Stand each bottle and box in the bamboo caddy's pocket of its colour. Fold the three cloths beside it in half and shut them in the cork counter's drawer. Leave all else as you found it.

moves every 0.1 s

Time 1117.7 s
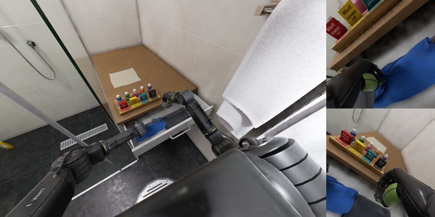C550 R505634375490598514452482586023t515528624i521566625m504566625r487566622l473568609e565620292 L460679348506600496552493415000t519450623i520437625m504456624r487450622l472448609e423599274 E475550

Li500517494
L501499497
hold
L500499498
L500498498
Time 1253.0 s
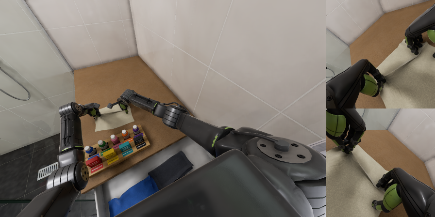C550 R429649379493600498437497578039t514508624i522557626m504567625r488559622l473563609e511592318 L392645362506600504524503403000t513459621i521455624m504446624r488453621l473451610e420606266 E475550

R503504498i499494500m500495500r500495500l500494500
Ri499493499m500495500r500495500l500494500
Ri500493499m500495500r500495500l500494500
Ri500493498m500495500r500495500l500494500
Rm500495500r500494500l500494500
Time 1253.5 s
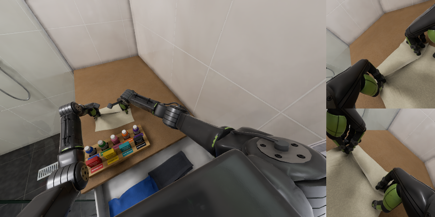C550 R429649379493600499437497578032t513508624i521550625m504561625r488551622l472553610e511592318 L392645362506600504524503403000t513459621i521455624m504446624r488453621l473451610e420606266 E475550

Rm500495500l500494500
Rm500495500
R504505498t502519499i499496499m500497499r500501500l500500499
Rt503532495i499490496m500493497r500501500
Rt504542489i498483492m501489495r500499500l500500499
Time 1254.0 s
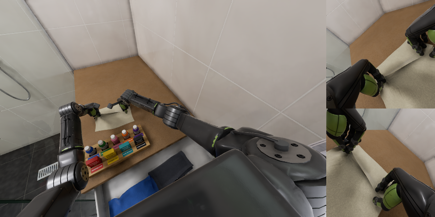C550 R429650379493600498437497578007t515525623i520541622m504555624r488549622l473550609e511592318 L392645362506600504524503403000t513459621i521455624m504446624r488453621l473451610e420606267 E475550

Rt504539488i498486492m501489496l500499500
Ri498489494m501491498
Rt504523491m500494499
Rt504523491i498487493m500495500
R503504498t504524490m500495499
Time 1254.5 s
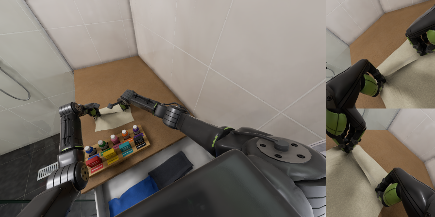C550 R429650379493600499437497578000t514537621i521543623m505544622r488546622l473549609e511592318 L392645362506600504524503403000t513459621i521455624m504446624r488453621l473451610e420606266 E475550

Rt505524490m500495499
R503504498
Rt505524489m500496498
R503504497t505525489
hold
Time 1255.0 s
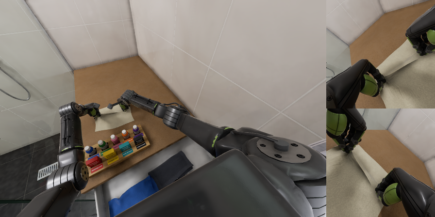C550 R429650379493600499437497578000t514538622i521544623m504542622r488547622l473549609e511592318 L392645362506600504524503403000t513459621i521455624m504446624r488453621l473451610e420606266 E475550

hold
Rr501496498
Rm501496499
hold
hold
R503504497
Rt504524489
R503504497
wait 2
R503504497
hold
Rm501497498
hold
R501499499500500500500
hold
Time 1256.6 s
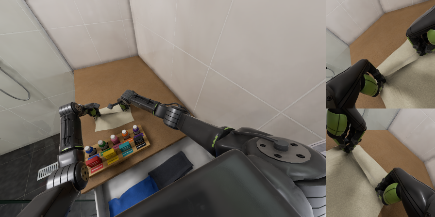C550 R429650378493600499437497578000t514540622i521546624m504541622r489543620l473549609e512593318 L392645362506600504524503403000t513459621i521455624m504446624r488453621l473451610e420606266 E475550

R501499499
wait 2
R502496499
R502493500
R502490500
R502488500
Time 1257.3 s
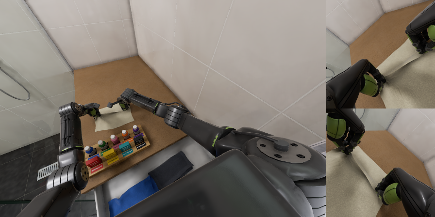C550 R430647378493600499437497578000t514540622i521546624m504541622r489543620l473549609e513592318 L392645362506600504524503403000t513459621i521455624m504446624r488453621l473451610e420606266 E475550

R502489500
R501492500499500500500
hold
R501498499500500500500
Rt503516493i498491495m501502499r499505500l500504500
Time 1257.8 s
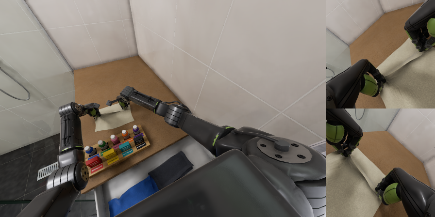C550 R430645379493600498437497578000t515540622i521546624m504541623r489543620l473549609e513592319 L392645362506600504524503403000t513459621i521455624m504446624r488453621l473451610e420606266 E475550

Rt502507497i499496498m500505501r499506501
R501498499t501501499i501498499m499505501r499506501
R501497499501500500500t500494500i502503500m499509502r499510502l498508502
R501495498502501500500t499482502i502519502m499519503r499520502l498516502
R502494497503501500500t500476503i502532503m499531503r500522501l500524500
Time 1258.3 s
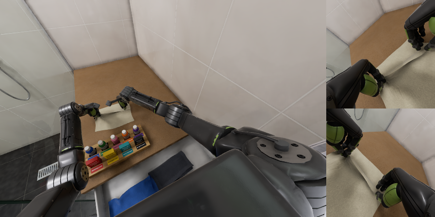C550 R430644379494600500438496578016t514528623i521559626m503559625r487562622l471564611e514592319 L392645362506600504524503403000t513459621i521455624m504446624r488453621l473451610e420606266 E475550

R502493497503501500500i500522501m501524501r501521500l501517499
R501493497503502501500i500514499l501510499
R501494497504502501500t500497500m501505499l501506499
R502496496i500503499
R503498495m500501500
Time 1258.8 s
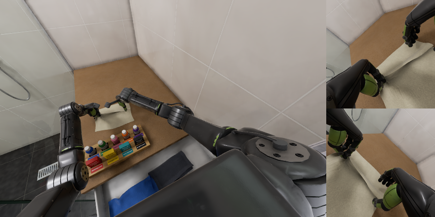C550 R430641378493600506440491579051t514514624i522579626m504579625r488579622l473581609e517594319 L392645362506600504524503403000t513459621i521455624m504446624r488453621l473451610e420606266 E475550

R503499496t501501500i499499500
R502499496
hold
hold
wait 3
R501502499
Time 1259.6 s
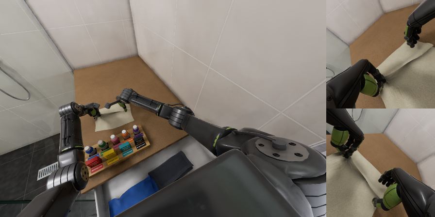C550 R431642377493600506440491579049t515515624i521579626m504579626r488579622l473581609e518595319 L392645362506600504524503403000t513459621i521455624m504446624r488453621l473451610e420606266 E475550

R501506499
R501511499501500499500
R501512499
R500510499
R501506499
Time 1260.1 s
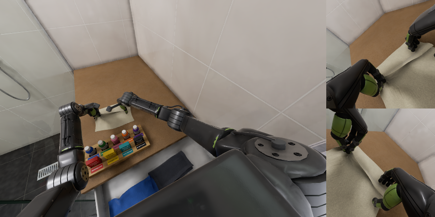C550 R430647377494600506440491579049t515515624i521579626m504579626r488579622l473581609e516596317 L392645362506600504524503403000t513459621i521455624m504446624r488453621l473451610e420606266 E475550

R501502499
hold
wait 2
R501499499
R501501499
R501502499
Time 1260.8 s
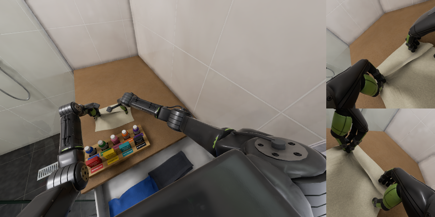C550 R431648377494600506440491579049t515515624i521579626m504579626r488579622l473581609e516596317 L392645362506600504524503403000t513459621i521455624m504446624r488453621l473451610e420606266 E475550

R501501499
R501502499
hold
hold
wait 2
R502503499
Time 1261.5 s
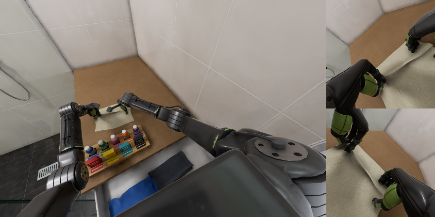C550 R430649377494600506440491579050t515514624i521579626m504579626r488579622l473581609e515596317 L392645362506600504524503403000t513459621i521455624m504446624r488453621l473451610e420606266 E475550

hold
R502502499500500500500
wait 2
R501502499t500505500i500494499m500494499r500495500l500494500
R501502500
Ri500494500m500495500r500494500l500494500
Rt500501500i500496500m500496500r500494500l500495500
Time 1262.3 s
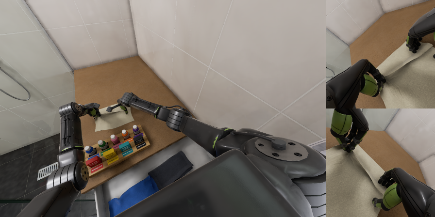C550 R430649377494600506439492579043t515515624i521573625m504574625r488574622l473575609e515596317 L392645362506600504524503403000t513459621i521455624m504446624r488453621l473451610e420606267 E475550

Ri500496500m500496500r500494500l500495500
Ri500495500m500495500r500494500l500495500
Rt500501500i500495500m500496500r500494500l500495500
Ri500495500m500496500r500494500l500495500
Ri500495500m500495500r500494499l500495500
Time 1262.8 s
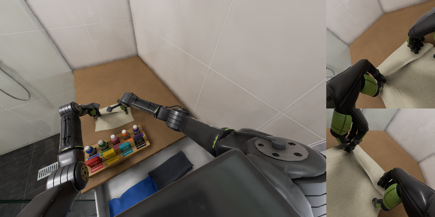C550 R430649377494600506439492579038t515514624i521565625m504567625r488564622l473567609e515596317 L392645362506600504524503403000t513459621i521455624m504446624r488453621l473451610e420606266 E475550

Ri500495500r500494499l500496500
Ri500495500m500495500r500494500l500496500
Ri500495500m500495500l500496500
Ri500495500m500495500r500495500l500496500
Ri500495500m500495500r500495500l500496500
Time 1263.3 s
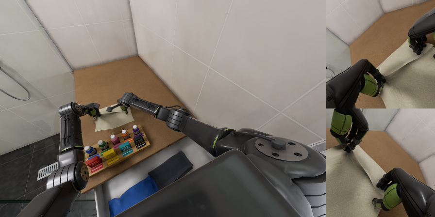C550 R430649377494600506439492579030t515514624i521558626m504559625r488556622l473560609e515596317 L392645362506600504524503403000t513459621i521455624m504446624r488453621l473451610e420606266 E475550

Ri500494500m500495500r500495500l500496500
Ri500494500m500495500r500495500l500496500
Ri500494499m500495500r500495500l500496500
Ri500494498m500495500l500495500
Rm500495500l500495500
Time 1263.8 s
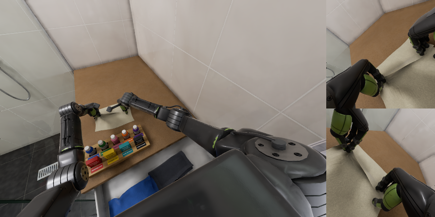C550 R430649377494600506439492579021t515514624i521549625m504552625r488548622l473554609e515596317 L392645362506600504524503403000t513459621i521455624m504446624r488453621l473451610e420606266 E475550

Rm500495500l500495500
Rt501519498i500496499m500498498
Rt502533493i499490496m501495496
Rt504543487i498484492m501493495
Rt503531488i498486493m501491497
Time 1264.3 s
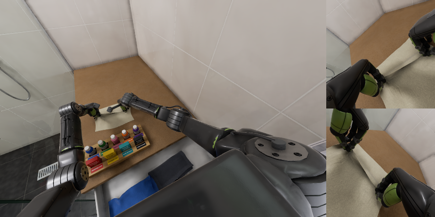C550 R430650377494600506440492579000t515536621i521543623m505544622r488547622l473549609e515596317 L392645362506600504524503403000t513459621i521455624m504446624r488453621l473451610e420606266 E475550

Rt504523490
Rt504523490
Rt505524490
Rt505525489
Ri498485492
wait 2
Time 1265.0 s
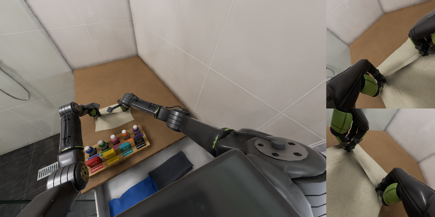C550 R430650377494600506440491579000t514539621i521545624m504542623r488547622l473549609e515596317 L392645362506600504524503403000t513459621i521455624m504446624r488453621l473451610e420606266 E475550

R501496500
R500493501
R499489502
R499488502
R499489502
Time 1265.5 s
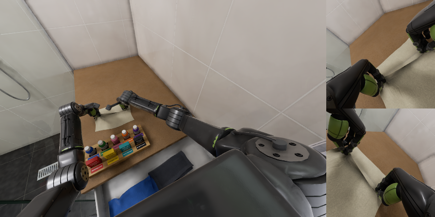C550 R430646378494600506440491579000t514539621i521545624m504542623r488547622l473549609e515595318 L392645362506600504524503403000t513459621i521455624m504446624r488453621l473451610e420606266 E475550

R500493501
R501496500
Rt504521491i498489494m501500498r500504500l500504500
Rt503512495i499495497m501503499
Rt501503499i500499499m500504501
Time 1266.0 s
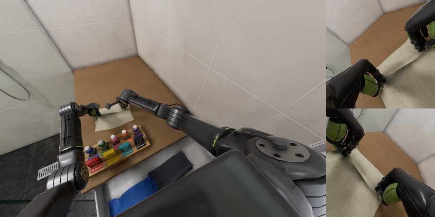C550 R430645379494600506440491579000t515540621i522547624m504546623r488550622l473552609e514594318 L392645362506600504524503403000t513459621i521455624m504446624r488453621l473451610e420606266 E475550

Rt500497501i500501500m500503501
R501497499499500500500t500491502i501507502m499509503r499508501l498507501
R501496498t500482502i502521503m500523503r499517501l498518502
R501495498499500500500t500476502i500527502m500525501r500526500l498525501
R502494498499500500500i500524500m500523500r501519499l500518500
